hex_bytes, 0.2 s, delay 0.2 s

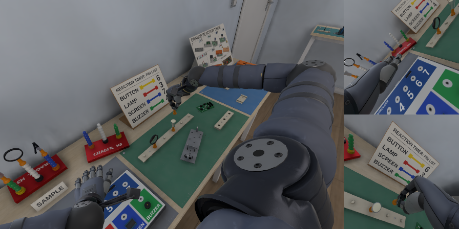R 9 500 598, 0 100 0, -69 0 72, 0, tips 14 38 124, 16 52 125, 6 43 66, -9 40 59, -21 40 54. L -210 551 215, -5 99 9, 46 10 -88, 29, tips 56 -104 74, 26 -143 97, 4 -153 102, -18 -145 98, -40 -123 85. Base. Head -50 42. Camera 602, 0 67 74, 100 0 0

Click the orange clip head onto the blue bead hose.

A3D8A37497FF7FB8A4FFF800800800800800800800800800800800800800800800800800800800800800B12800800800800800800800800800800800800800800800800800800800800
